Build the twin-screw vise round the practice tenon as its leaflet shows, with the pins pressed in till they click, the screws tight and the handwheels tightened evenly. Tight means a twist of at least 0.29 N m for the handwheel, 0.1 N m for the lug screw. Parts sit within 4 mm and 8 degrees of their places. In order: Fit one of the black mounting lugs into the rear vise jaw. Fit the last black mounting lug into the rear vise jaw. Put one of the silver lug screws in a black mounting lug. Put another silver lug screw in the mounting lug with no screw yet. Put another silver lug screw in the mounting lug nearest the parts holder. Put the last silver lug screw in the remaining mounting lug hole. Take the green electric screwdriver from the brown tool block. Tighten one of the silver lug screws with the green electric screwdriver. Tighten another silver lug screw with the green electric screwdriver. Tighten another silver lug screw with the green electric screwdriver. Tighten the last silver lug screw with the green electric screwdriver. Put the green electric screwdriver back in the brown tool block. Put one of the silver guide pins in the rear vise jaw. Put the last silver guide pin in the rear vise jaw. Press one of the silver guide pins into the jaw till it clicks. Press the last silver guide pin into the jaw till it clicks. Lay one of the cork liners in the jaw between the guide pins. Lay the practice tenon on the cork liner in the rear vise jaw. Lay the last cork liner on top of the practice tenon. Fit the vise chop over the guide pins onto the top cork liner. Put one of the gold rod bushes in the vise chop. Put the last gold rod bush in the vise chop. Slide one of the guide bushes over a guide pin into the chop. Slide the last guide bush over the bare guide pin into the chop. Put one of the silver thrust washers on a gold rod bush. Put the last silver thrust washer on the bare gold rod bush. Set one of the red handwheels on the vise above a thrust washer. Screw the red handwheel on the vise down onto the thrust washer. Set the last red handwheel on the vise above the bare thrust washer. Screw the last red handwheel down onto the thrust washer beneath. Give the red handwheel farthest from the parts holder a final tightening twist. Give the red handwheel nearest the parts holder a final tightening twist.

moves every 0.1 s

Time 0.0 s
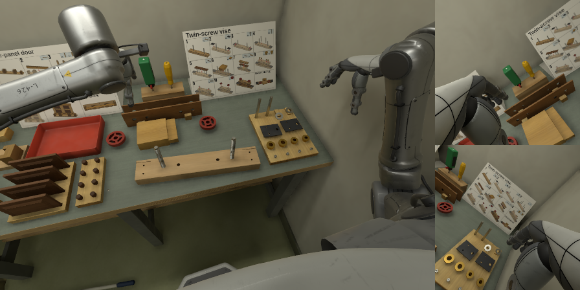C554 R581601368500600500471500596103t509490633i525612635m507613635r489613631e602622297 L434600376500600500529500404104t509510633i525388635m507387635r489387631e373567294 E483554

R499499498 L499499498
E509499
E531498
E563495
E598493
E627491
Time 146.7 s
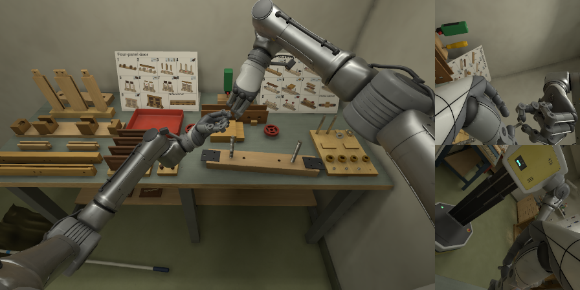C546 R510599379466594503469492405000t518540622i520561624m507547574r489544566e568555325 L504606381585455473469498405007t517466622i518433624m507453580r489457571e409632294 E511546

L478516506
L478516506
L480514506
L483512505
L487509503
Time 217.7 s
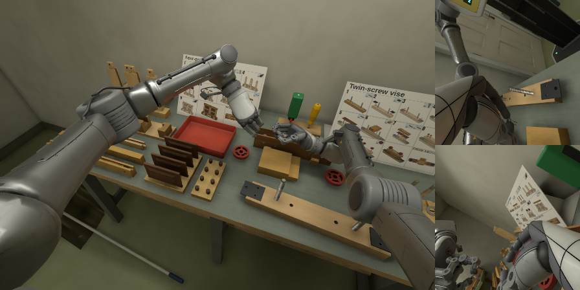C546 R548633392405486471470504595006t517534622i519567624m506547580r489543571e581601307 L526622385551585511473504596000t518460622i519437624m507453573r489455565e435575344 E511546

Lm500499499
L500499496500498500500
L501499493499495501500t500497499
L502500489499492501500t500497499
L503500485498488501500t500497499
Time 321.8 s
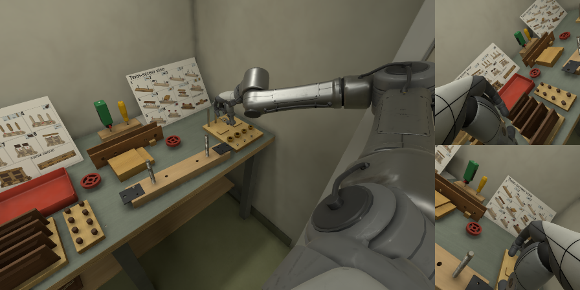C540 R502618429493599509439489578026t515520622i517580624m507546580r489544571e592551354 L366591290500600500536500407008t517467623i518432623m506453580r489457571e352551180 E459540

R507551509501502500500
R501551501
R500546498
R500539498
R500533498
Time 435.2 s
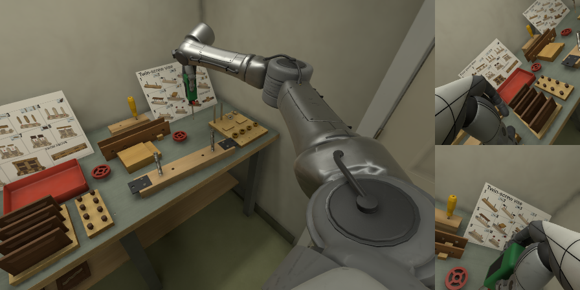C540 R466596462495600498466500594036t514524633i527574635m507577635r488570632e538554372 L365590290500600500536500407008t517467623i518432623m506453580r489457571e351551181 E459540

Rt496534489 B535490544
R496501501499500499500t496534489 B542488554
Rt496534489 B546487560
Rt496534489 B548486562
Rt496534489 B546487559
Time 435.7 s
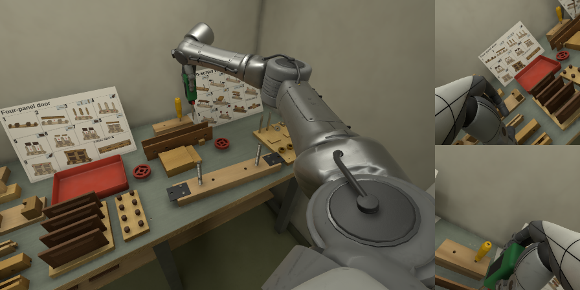C541 R466597461496600497466502594036t514524633i527575635m507577635r488570632e541554368 L366590290500600500536500407008t517467623i518432623m506453580r489457571e352551180 E459540

Rt496534489 B540488552
Rt496534489 B532490542
Rt496534489 B522493529
Rt496534489 B511497514
Rt496534489
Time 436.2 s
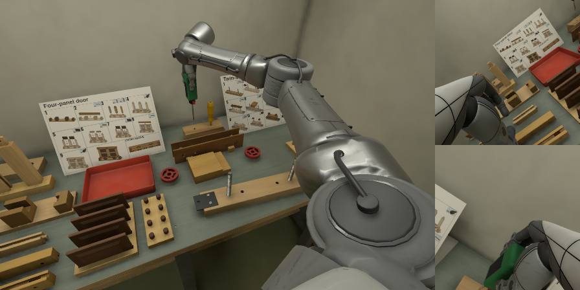C541 R467598460496600497466502594036t514524633i527575635m507577635r488570632e539554371 L367591289500600500536500407008t517467623i518432623m506453580r489457571e353551178 E459540

Rt496534489
Rt496534489
Rt496534489
Rt496534489
Rt496534489
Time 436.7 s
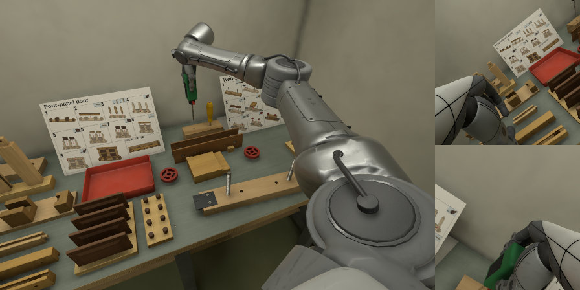C541 R466598461496600497466502594036t514524633i527575635m507577635r488570632e537554372 L366591290500600500536500407008t517467623i518432623m506453580r489457571e352551179 E459540

Rt496534489
Rt496534489
Rt496534489
Rt496534489
R500501498t496534489
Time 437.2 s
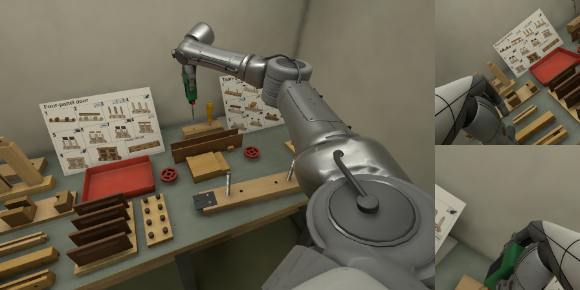C540 R466597461496600497466501594036t514524633i527575635m507577635r488570632e537554372 L366590290500600500536500407008t517467623i518432623m506453580r489457571e352551180 E459540

R500507498t496534489
R501512497501500500500t496534489
R502513497t496534489
R502509498t496534489
Rt496534489
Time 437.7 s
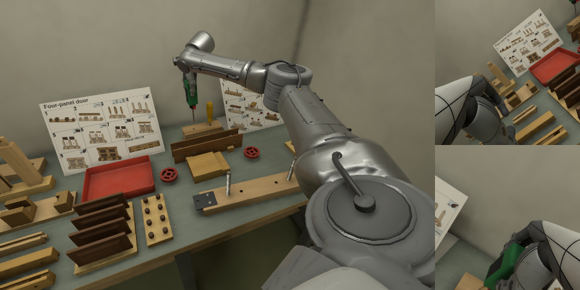C540 R467603461496600498466501594036t514524633i527575635m507577635r488570632e538557372 L366590290500600500536500407008t517467623i518432623m506453580r489457571e352551179 E459540

Rt496534489
Rt496534489
Rt496534489
Rt496534489
R501498498t496534489
R500503497t496534489
R498508496t496534489
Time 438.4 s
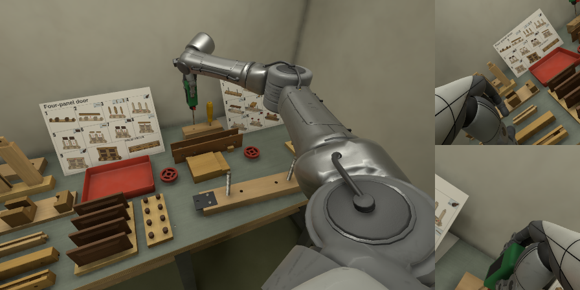C540 R466605461496600498466501594036t514524633i527575635m507577635r488570632e538558372 L366590290500600500536500407008t517467623i518432623m506453580r489457571e352551180 E459540

R498510496t496534489
R499508497t496534489
R500506497t496534489
R501504498t496534489
R501504498t496534489
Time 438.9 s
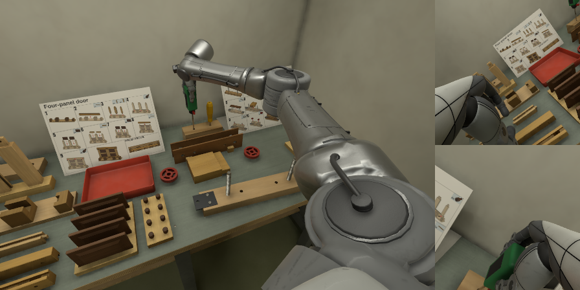C540 R466609460496600498466501594036t514524633i527575635m507577635r488570632e538560372 L366590290500600500536500407008t517467623i518432623m506453580r489457571e352551179 E459540

R501504498t496534489
R500502498t496534489
Rt496534489
Rt496534489
Rt496534489
Rt496534489
Rt496534489
R501500498t496534489
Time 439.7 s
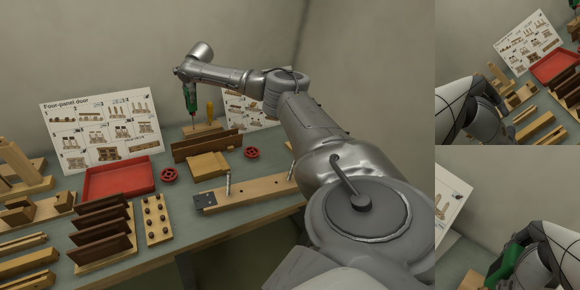C540 R466611460496600498466501594036t514524633i527575635m507577635r488570632e538561372 L366590290500600500536500407008t517467623i518432623m506453580r489457571e352551180 E459540

R500507498t496534489
R500513498t496534489
R501517498t496534489
R501518498t496534489r501496499
R501517498t496534489
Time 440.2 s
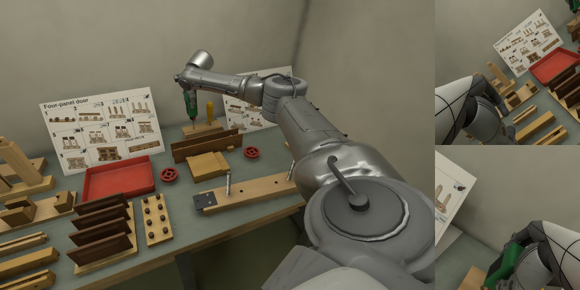C540 R466617460496600498466501594036t514524633i527575635m507577635r488570632e538565371 L366590290500600500536500407008t517467623i518432623m506453580r489457571e352551180 E459540

R501514499t496534489
R501510499t496534489r502497499
R500506498t496534489r502498499
R500504498t496534489
R500503498t496534489
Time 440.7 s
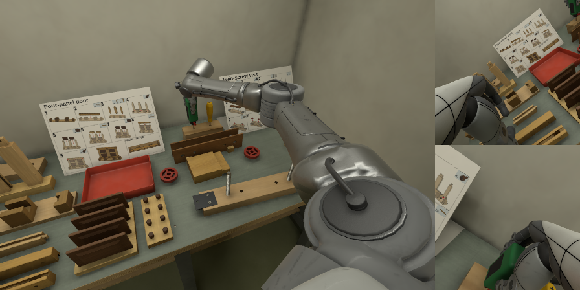C540 R466624460496600498466501594036t514524633i527575635m507577635r488570632e537568371 L366590290500600500536500407008t517467623i518432623m506453580r489457571e352551179 E459540

Rt496534489r501497499
Rt496534489r501496499
Rt496534489
Rt496534489
R501498498t497520495i498488497m499494498r501498499
Rt500502500i500499500m500499500r500500499
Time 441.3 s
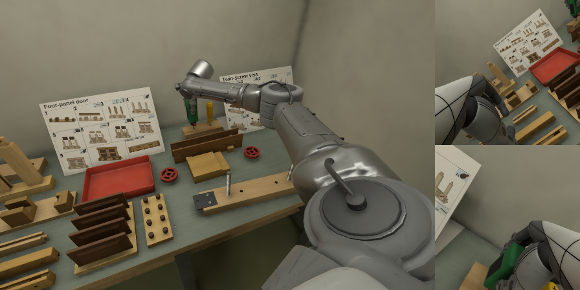C540 R466625460496600498466501594036t514523634i527575635m507577635r488570632e537569371 L366590290500600500536500407008t517467623i518432623m506453580r489457571e352551179 E459540

Rt500499500i500501500m500501500r500501500
hold
Rt500500499i500501500m500501500r500502500
Ri500501500m500501500r500502500
Rt499497500i500504500m500504500r500506500
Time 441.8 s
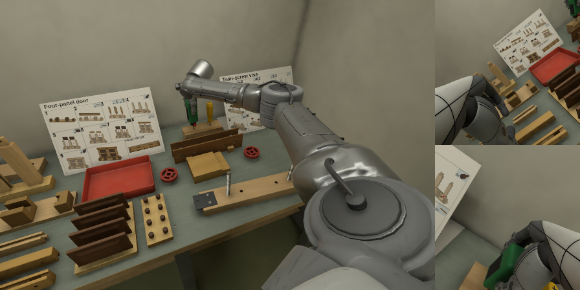C540 R466625460496600498466501594041t514521633i527577636m508580635r488573631e537569371 L366590290500600500536500407008t517467623i518432623m506453580r489457571e352551180 E459540

Rt499493501i499509500m499508500r501508500
Rt498491501i498511500m499510500r501513500
Rt499494500m499507500r501513500
Rm500502500
hold
